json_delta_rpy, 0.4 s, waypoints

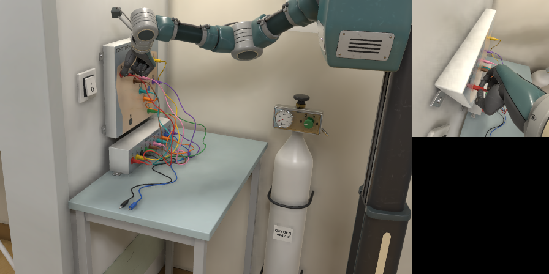R 636 -296 302, 50 -1 -86, -24 -96 -14, 0, tips 16 37 106, 18 57 109, 7 45 62, -10 43 56, -22 42 51. Base. Camera 221 1074 656, 11 -93 -36, -99 -13 4

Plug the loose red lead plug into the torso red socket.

{"arm": {"position": {"x": 10.6, "y": -0.6, "z": 3.4}, "rotation": {"roll": 0.0, "pitch": -0.4, "yaw": 0.2}, "thumb": {"thumb_x": 5.0, "thumb_y": 26.0, "thumb_z": -20.0}, "index": {"index_x": 7.3, "index_y": -27.5, "index_z": -22.9}, "middle": {"middle_x": 0.0, "middle_y": -0.2, "middle_z": 0.6}, "ring": {"ring_x": -0.1, "ring_y": 0.3, "ring_z": -0.1}, "little": {"little_x": 0.4, "little_y": 0.0, "little_z": -0.1}}, "base": {"forward": 0.1, "left": 0.0, "turn_left": 0.0}}
